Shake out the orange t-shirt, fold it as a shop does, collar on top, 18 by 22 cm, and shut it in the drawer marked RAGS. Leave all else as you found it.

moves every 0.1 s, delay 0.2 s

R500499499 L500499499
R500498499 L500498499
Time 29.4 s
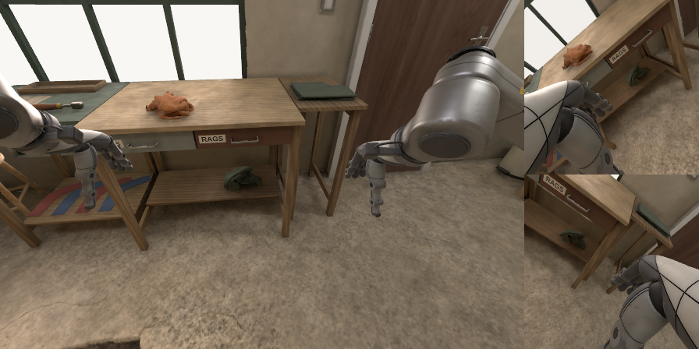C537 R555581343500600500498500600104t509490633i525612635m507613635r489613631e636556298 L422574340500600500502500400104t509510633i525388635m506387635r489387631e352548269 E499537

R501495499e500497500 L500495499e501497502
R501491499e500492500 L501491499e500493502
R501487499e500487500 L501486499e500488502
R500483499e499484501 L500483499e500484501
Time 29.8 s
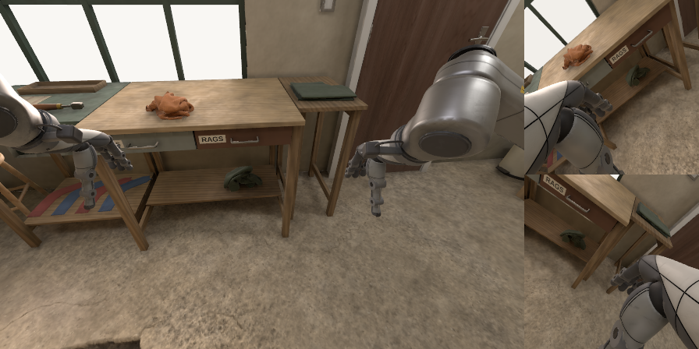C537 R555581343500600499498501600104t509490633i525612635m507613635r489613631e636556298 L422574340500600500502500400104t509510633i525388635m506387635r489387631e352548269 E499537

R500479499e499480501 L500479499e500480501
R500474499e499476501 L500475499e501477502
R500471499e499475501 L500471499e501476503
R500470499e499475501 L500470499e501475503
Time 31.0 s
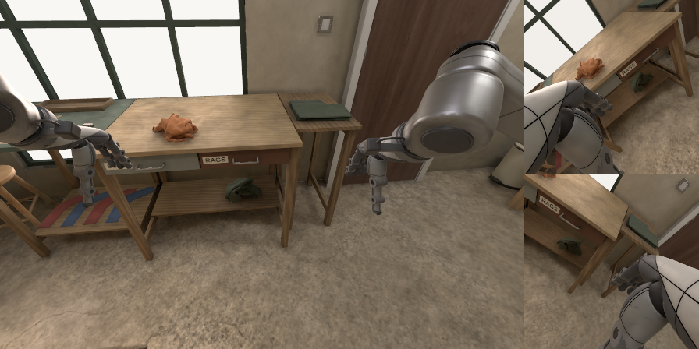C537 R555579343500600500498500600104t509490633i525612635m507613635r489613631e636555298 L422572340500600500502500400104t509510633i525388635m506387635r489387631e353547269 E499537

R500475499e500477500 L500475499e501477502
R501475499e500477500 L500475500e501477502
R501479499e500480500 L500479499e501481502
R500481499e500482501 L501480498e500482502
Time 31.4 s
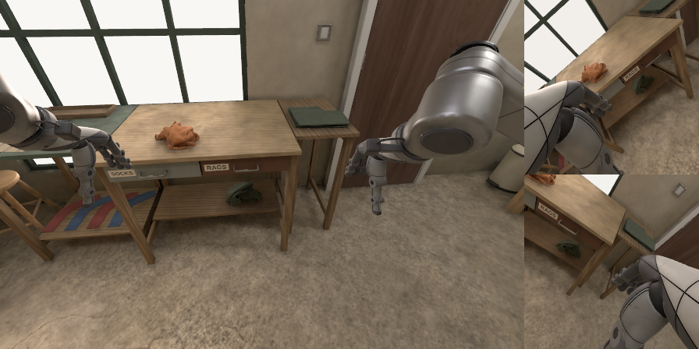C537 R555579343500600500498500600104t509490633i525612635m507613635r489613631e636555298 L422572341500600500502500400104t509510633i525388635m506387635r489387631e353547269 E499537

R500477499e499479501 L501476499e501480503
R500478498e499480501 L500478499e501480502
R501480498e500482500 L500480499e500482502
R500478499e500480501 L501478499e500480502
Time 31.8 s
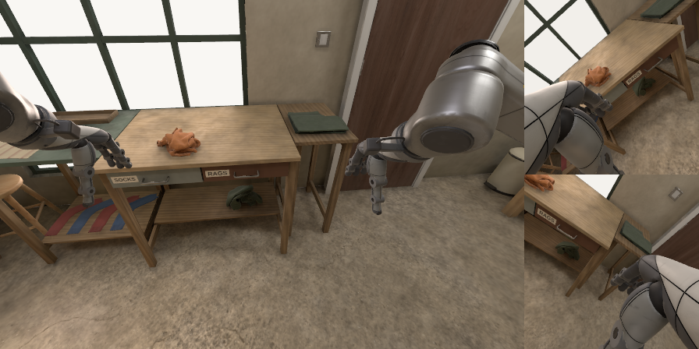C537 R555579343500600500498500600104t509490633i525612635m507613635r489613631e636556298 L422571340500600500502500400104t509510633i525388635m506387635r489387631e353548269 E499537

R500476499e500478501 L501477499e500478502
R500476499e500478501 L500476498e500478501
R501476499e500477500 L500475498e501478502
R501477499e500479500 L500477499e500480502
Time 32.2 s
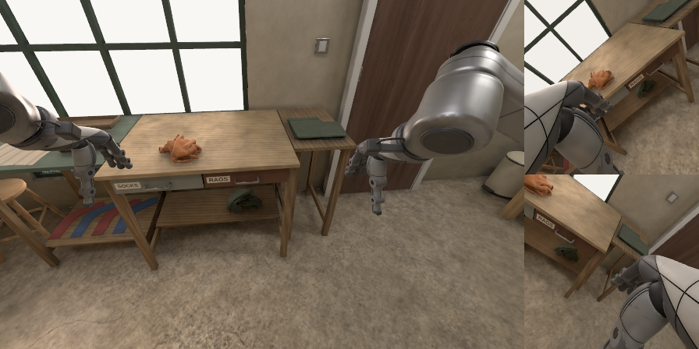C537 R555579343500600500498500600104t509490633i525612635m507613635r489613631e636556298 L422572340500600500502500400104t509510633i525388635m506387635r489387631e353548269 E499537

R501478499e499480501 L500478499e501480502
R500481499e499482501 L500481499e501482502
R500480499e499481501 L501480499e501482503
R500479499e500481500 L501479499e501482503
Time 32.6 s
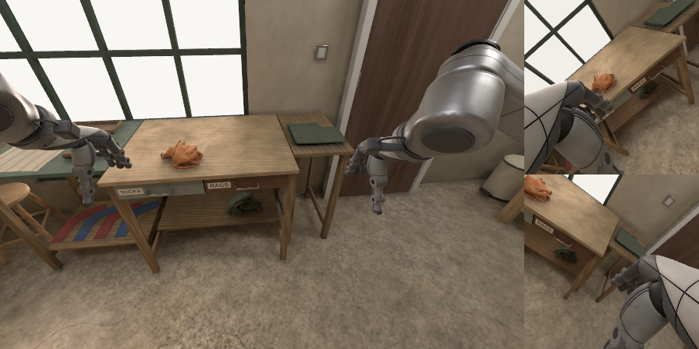C537 R555579343500600500498500600104t509490633i525612635m507613635r489613631e636555298 L422572340500600500502500400104t509510633i525388635m506387635r489387631e353548269 E499537

R500481498e500482500 L500481498e500481501
R500486498e500485500 L500486498e500484500
R501491499e500490500 L500490499e500490501
R501495499 Le501498503
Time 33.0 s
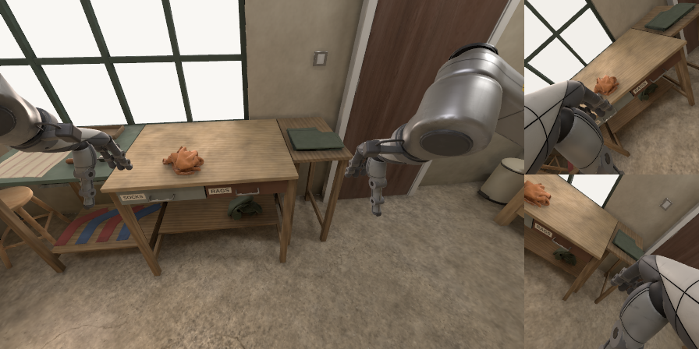C537 R554581343500600500498500600104t509490633i525612635m507613635r489613631e636556298 L422574340500600500502500400104t509510633i525388635m506387635r489387631e352548269 E499537

hold
hold
hold
hold
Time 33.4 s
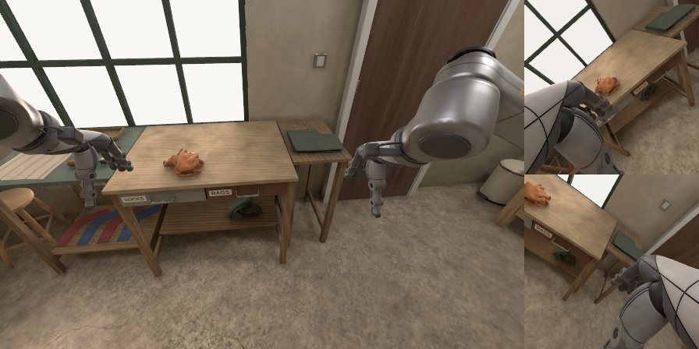C537 R555581343500600500498500600104t509490633i525612635m507613635r489613631e636556297 L422574340500600500502500400104t509510633i525388635m506387635r489387631e352548269 E499537

B502501500
B506502501
R500499500 B511504501
B517507502
B523509502
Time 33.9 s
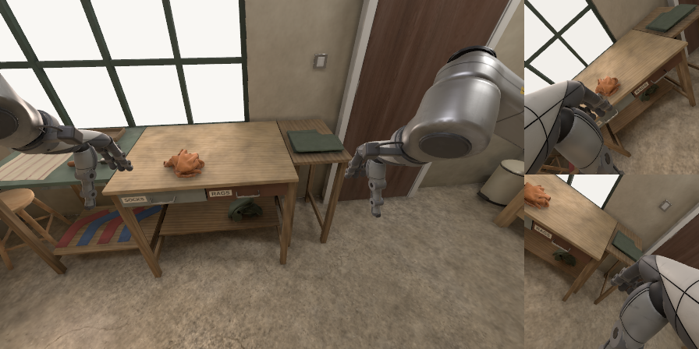C537 R555580343500600500498500600104t509490633i525612635m507613635r489613631e636556298 L422574341500600500502500400104t509510633i525388635m506387635r489387631e352548269 E499537

B528511503
B533513503
B537515504
B542517504
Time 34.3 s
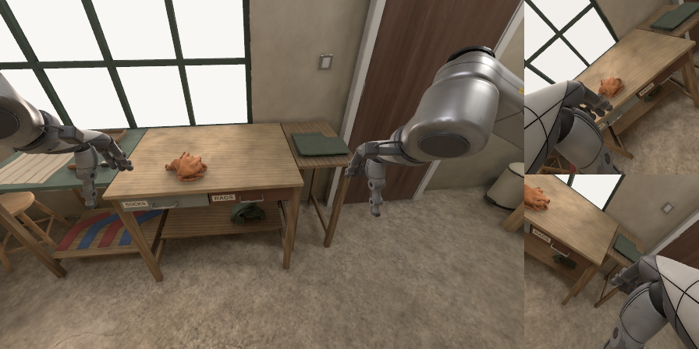C537 R555581343500600500498500600104t509490633i525612635m507613635r489613631e637556296 L422574341500600500502500400104t509510633i525388635m506387635r489387631e353548268 E499537

L500499499 B546518504
B550520505
B553521505
B555522505
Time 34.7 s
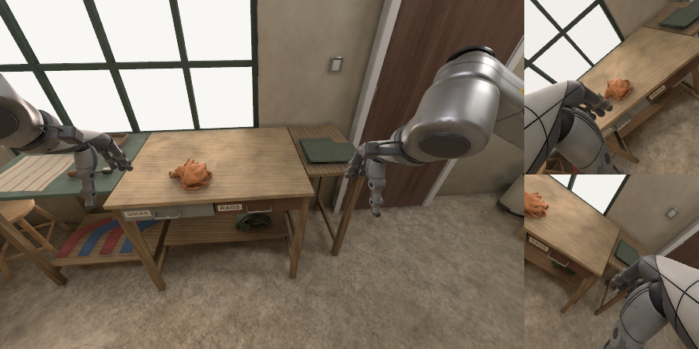C537 R555580343500600500498500600104t509490633i525612635m507613635r489613631e637556295 L422574341500600500502500400104t509510633i525388635m506387635r489387631e353548267 E499537

B558523506
B559524506
B561524506
B561524506
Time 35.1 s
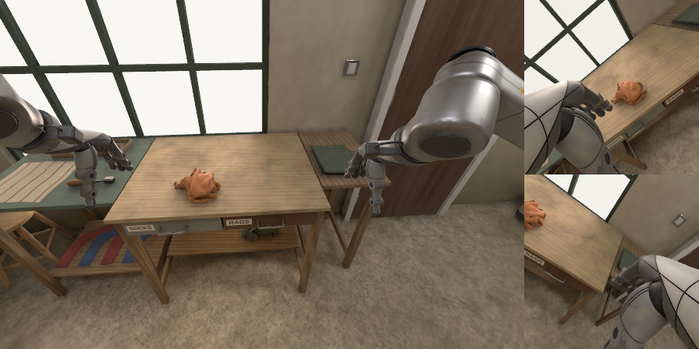C537 R555580343500600500498500600104t509490633i525612635m507613635r489613631e636555298 L422573340500600500502500400104t509510633i525388635m506387635r489387631e352548269 E499537

B562525507
B562525506
B561524506
B560524506
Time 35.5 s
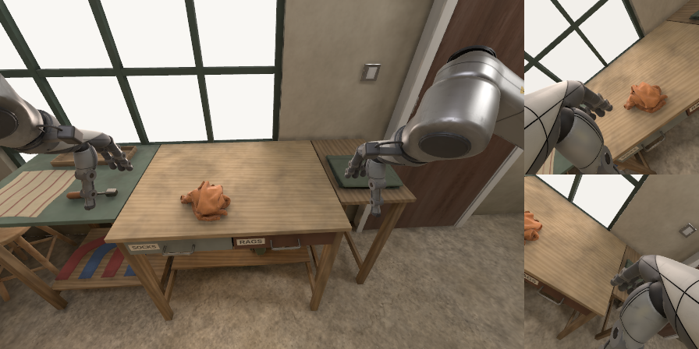C537 R555581343500600500498500600104t509490633i525612635m507613635r489613631e637555294 L422574340500600500502500400104t509510633i525388635m506387635r489387631e354548266 E499537

B557523506
B555522505
B552521505
B549520505
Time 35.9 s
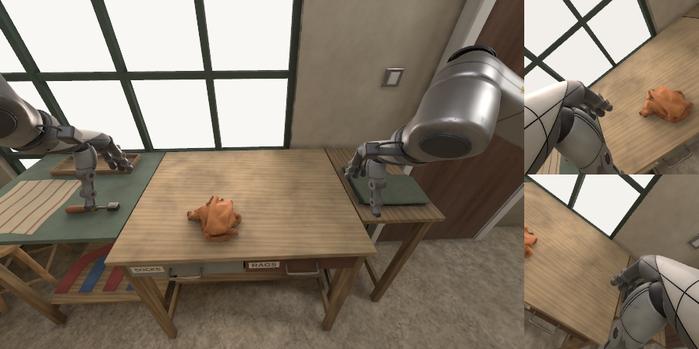C537 R555581342500600499498501600104t509490633i525612635m507613635r489613631e636555297 L422574340500600500502500400104t509510633i525388635m506387635r489387631e353548268 E499537

B546518504
B542516504
B537515504
B532513503
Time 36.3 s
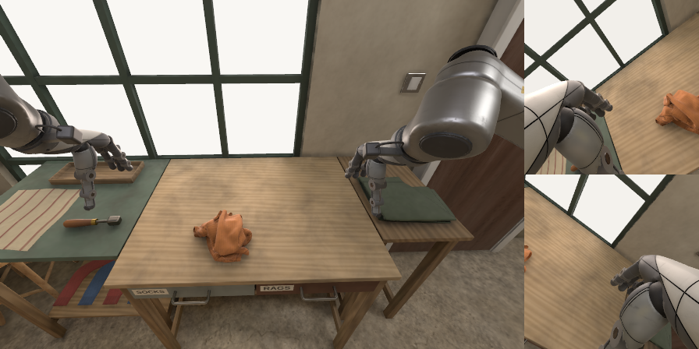C537 R555580342500600500498500600104t509490633i525612635m507613635r489613631e637555295 L422574340500600500502500400104t509510633i525388635m506387635r489387631e354548266 E499537

B527511502
B522509502
B517506502
B512504501
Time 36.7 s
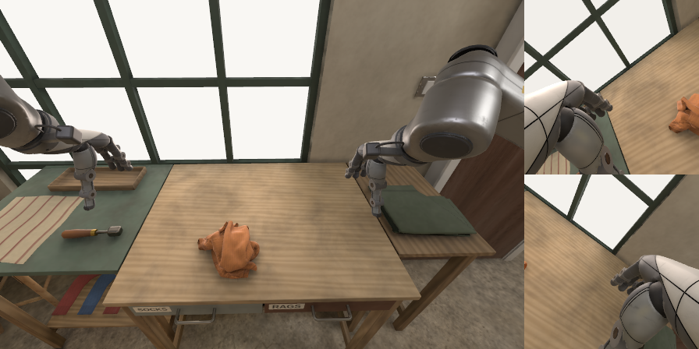C537 R555580342500600499498501600104t509490633i525612635m507613635r489613631e637555296 L422574340500600500502500400104t509510633i525388635m506387635r489387631e353548267 E499537

hold
hold
hold
hold
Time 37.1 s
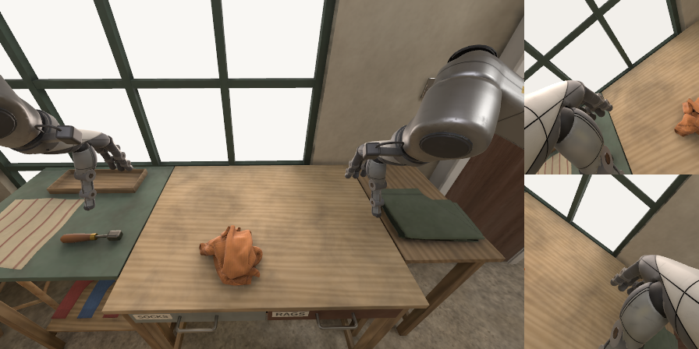C537 R555581342500600499498501600104t509490633i525612635m507613635r489613631e636555297 L422574340500600500502500400104t509510633i525388635m506387635r489387631e353548268 E499537

hold
hold
hold
hold
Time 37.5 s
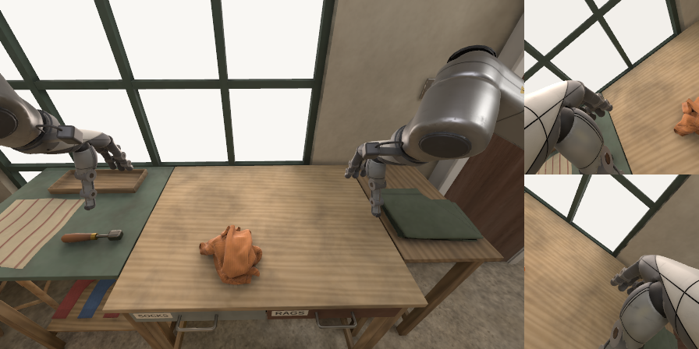C537 R555580343500600500498500600104t509490633i525612635m507613635r489613631e636555298 L422574340500600500502500400104t509510633i525388635m506387635r489387631e352548269 E499537

hold
E500504
E501522
E502547
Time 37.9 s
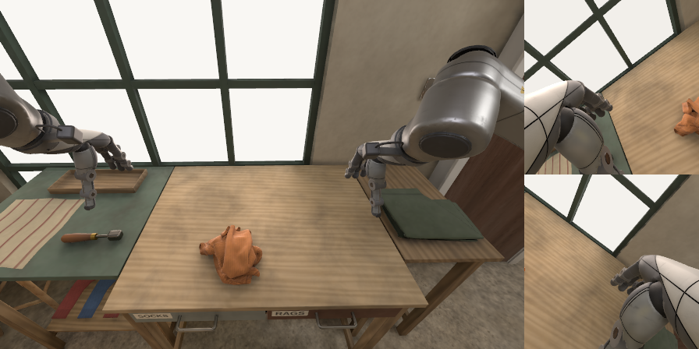C537 R555580343500600500498500600104t509490633i525612635m507613635r489613631e636555298 L422573340500600500502500400104t509510633i525388635m506387635r489387631e352548269 E499537

E503564
E503560
hold
hold
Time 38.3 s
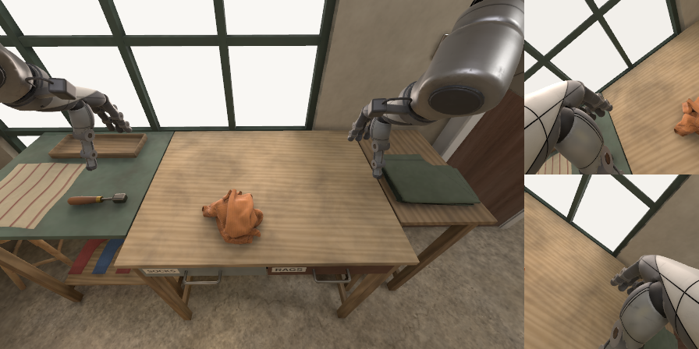C547 R556577344500600500499500600104t509490633i525612635m507613635r489613631e637552298 L423570343500600500501500400104t509510633i525388635m506387635r489387631e353544272 E500547

hold
hold
hold
hold
hold
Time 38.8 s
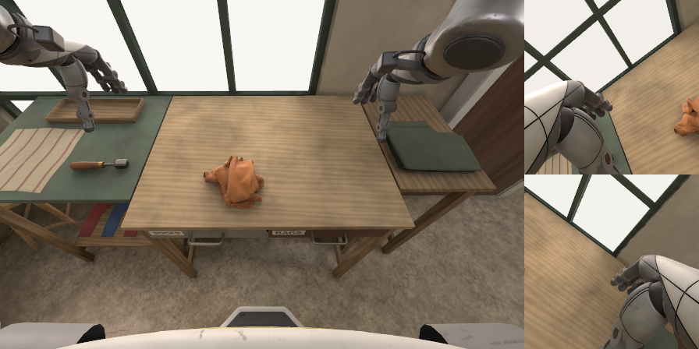C553 R556575345500600500499500600104t509490633i525612635m507613635r489613631e637550299 L424568344500600500501500400104t509510633i525388635m506387635r489387631e353542274 E500553

R493505498500498500500t500503501i500497501m500497500r500497500 L504506502500501500500t500497501i500503501m500503500r500503500
R484512498500495500500t501506501i500494501m500493500r500493500 L508514505500502500500t501494501i500507501m500507500r500507500
R474521498500491500500t501509500i500491500m500491500r500491500 L512524509500504500500t501491500i500509500m500509500r500509500
R468526498500489500500t502510500i500490499m500490500r500490500 L514531512500505500500t502490500i500509499m500510500r500510500
R464529497500488500500t500503500i500501500m500499500r500496500 L516534513500505500500t500498499i500502499m500505500r500505500
R464529496501488501500t500514501i500494501m500494500r500497500 L516534512501505500500t500497500i500503500m500504500r500504500
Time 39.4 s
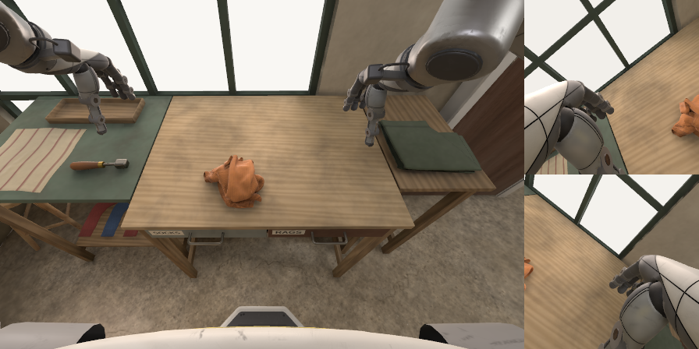C553 R549581345500600499491501600089t510499634i525603636m506604635r489604631e632555304 L427575348500600500497500400089t510501634i525397636m506396635r489395631e355549279 E500553

R464529496501488501500t500502500i500497500m500497500r500498500 L517533512501505500500t500496500i500503500m500501500
R464529496500488500500t500506500i500496500m500498500 L517533512501505500500t500491501i500506501m500502500
R464529497500488500500t499495499i500504499m501500500e476527515 L517533512500505500500t500499500i500501500m500501500
R464529497500488501500t499497499i500502499m500499500 L517534512500506499500i500499500
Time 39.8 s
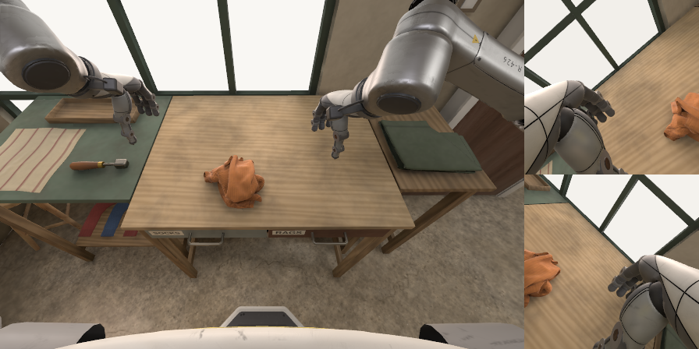C553 R534594343501600500474500596075t511507635i525598636m506599635r489600631e623564312 L434590353500600500489500401079t511496634i525402635m506401635r489401631e358558285 E500553

R464529496500488501500i500500499m500499500 L517534513501505499500
R465529496501488501500m499500500 L517534512501505500500t500502500i500499500
R465529497501488501500i500499500 L517533512501505500500
R466528497501488501500 L516532512500505500500e514526510
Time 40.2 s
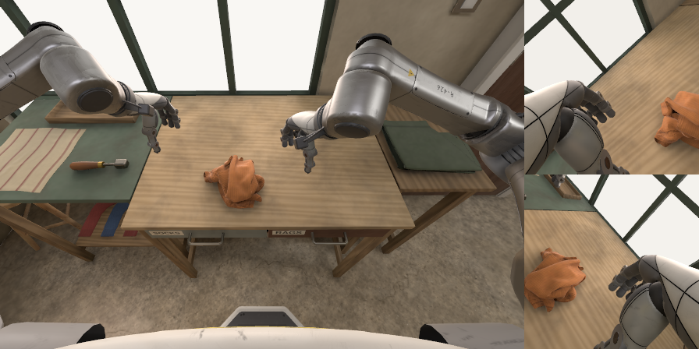C553 R518606342501600499457501590079t511504634i525599635m507598635r489599631e613574316 L441604359500600500482500402078t511496634i525402635m506401635r489401631e363568290 E500553

R472523497500490501500 L513527510500504500500
R480516497500493501500 L510519507501503500500
R490508498 L506509503
hold
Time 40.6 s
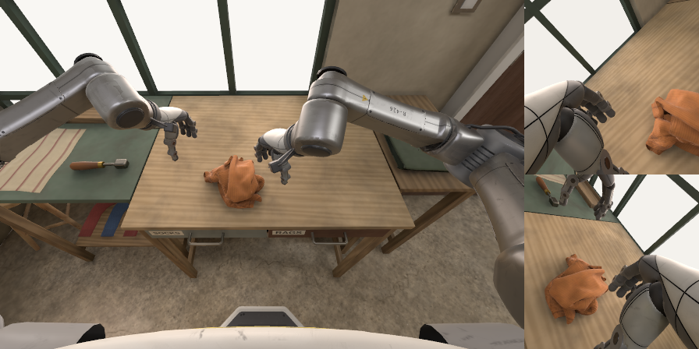C553 R506616341501600500445500583079t511504634i525599635m506598635r489599631e606580319 L446616364500600499476499403079t511497634i525402636m506401635r489401631e367575292 E500553

R501499499
hold
hold
hold
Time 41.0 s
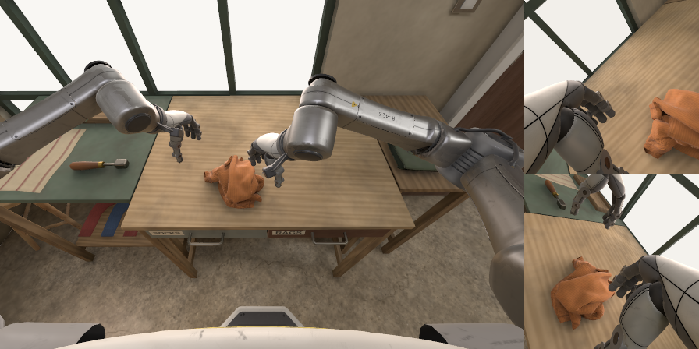C553 R503619341500600500443500582079t511504634i525599635m506599635r489599631e604582319 L447619365500600500475500403079t511497634i525402636m506401635r489401631e368577293 E500553

L501498498
R502498499
hold
hold
hold
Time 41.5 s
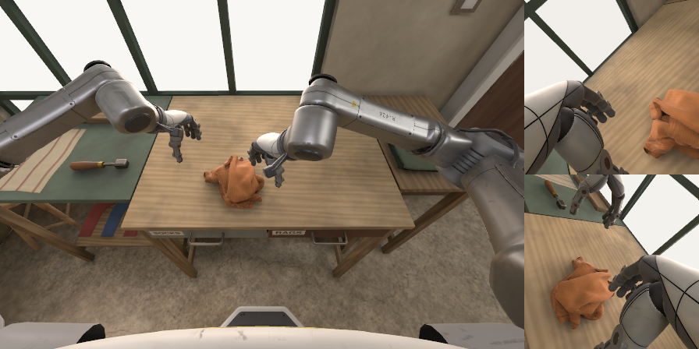C553 R504618341500600500443500582079t511504634i525599635m506599635r489599631e605582319 L447618365500600500475500403079t511497634i525402636m506401635r489401631e368577293 E500553

R499503499500503500500t501504500i500495500m500497500r500497500 L502503500t500498500i500502500m500502500r500502500
R497508499500506500500t501508500i500492500m500493500r500493500e492511500 L503508500t500496500
R496514499500511500500t502510500i500489500m500490500r500490500e487516500 L505513501500499500500t500499500i500501500m500501500
R494517499501514500500t501505500i500494500m501490500r500490500e484518500 L505517502500498500500t500498500i500502500m500501500
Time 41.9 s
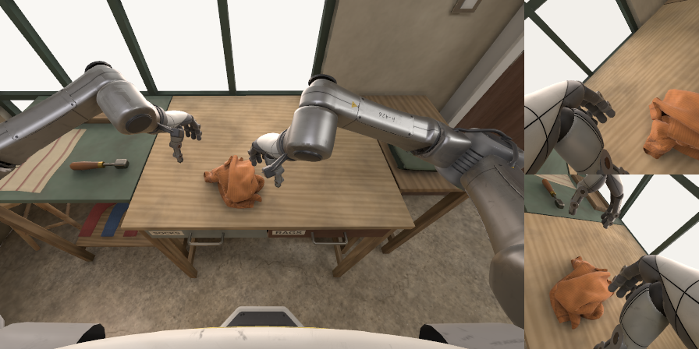C553 R503619341500600500445500583074t511506634i525595635m506597635r489597631e604582319 L448619365500600500475500403077t511496634i525403635m506402635r489402631e368577293 E500553

R494519499501515500500t501504500i500495500m501495500r500495500 L506519502500498500500t500501500i501500500
R493520499500515500500t501504500i500497500m500497500r500497500 L507519501500498500500i500499500
R494519500500516500500t500501500i500499500m500499500r500498500 L507518501500497500500i500499500
R494519499500516500500t500506500i500497500m500497500 L506519502
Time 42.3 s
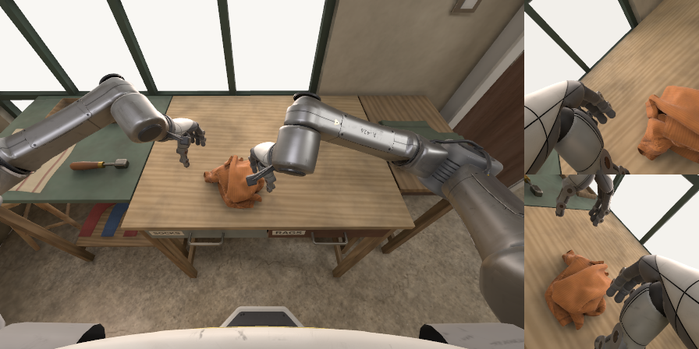C553 R500628342500600500464500593055t513515634i525586635m507586635r489587631e597591319 L450628366500600500477500403075t511495634i525404636m506404635r489403631e371582294 E500553

R494519499501515500500t500501500i500499500m500499500e481510502 L506519502501498500500
R493520499501515499500t500503500i500498500m500499500e481503506 L506519502501498500500
R494522500501515499500t500499500i500501500m500501500e481500507 L506522501501498500500
R495525500500514500500e483499506 L505526501500498500500
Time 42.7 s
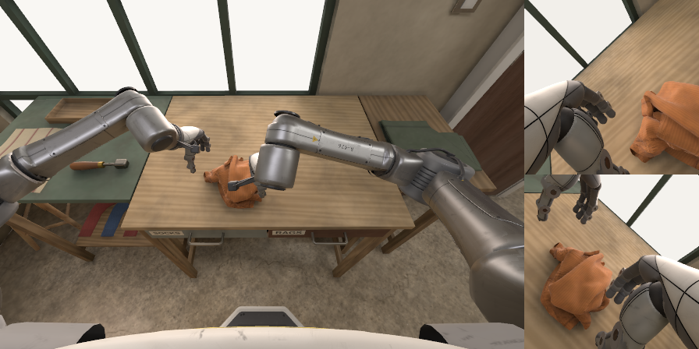C553 R498635342500600500484500599050t513518634i525584635m507584635r489585631e591595319 L452635367500600500480500402076t511495634i525403636m506404635r489403631e373586294 E500553

R496531500e488495506 L505531500
R497534501500503500500e492491507 L504533500
R498531500e494492506 L503530499
R499523500e496498503 L502524499
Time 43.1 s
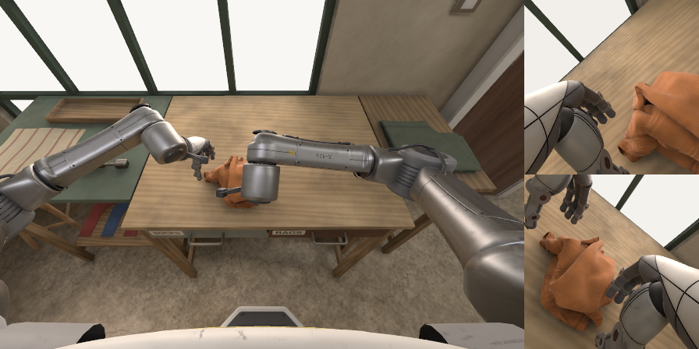C553 R496649342501600500499500600052t513517634i525585635m507585635r489585631e583593322 L454649368500600499482499402076t511495634i525403636m506404635r489403631e377594293 E500553

R500512499 L502512499
L501504499
hold
hold
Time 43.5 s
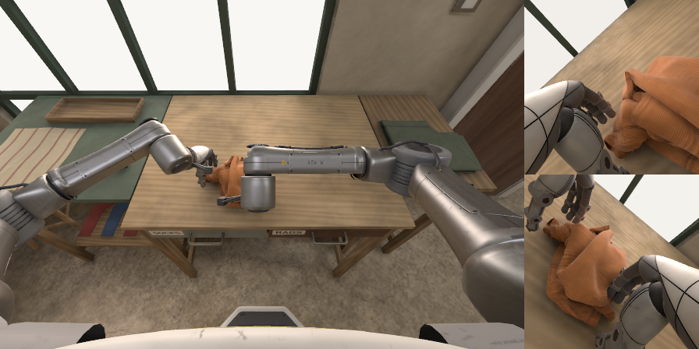C553 R495655342501600500500500600052t513517634i525585635m507585635r489585631e582593323 L454655368500600500482500402076t511495634i525403636m506404635r489403631e378597292 E500553

hold
R501500499
L501501499
R501501499
L501502499
L501501499
